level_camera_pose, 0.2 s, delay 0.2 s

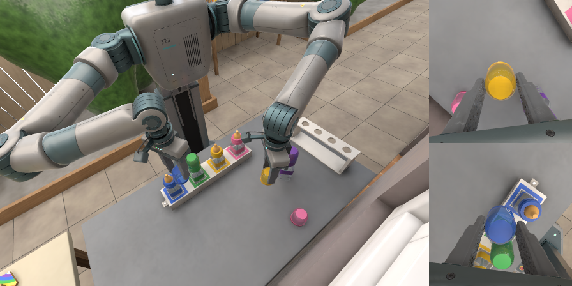R -174 535 334, 1 100 -1, -87 1 49, 50. L 131 604 350, 1 100 0, -8 0 100, 50. Base. Camera 760, -8 76 64, 99 10 0
R456634334501600499413501549050 L533651338501600500492500600050 B500500500

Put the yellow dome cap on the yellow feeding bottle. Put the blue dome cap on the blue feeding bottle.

R441632339500600500413500549047 L509638350500600500492500600048
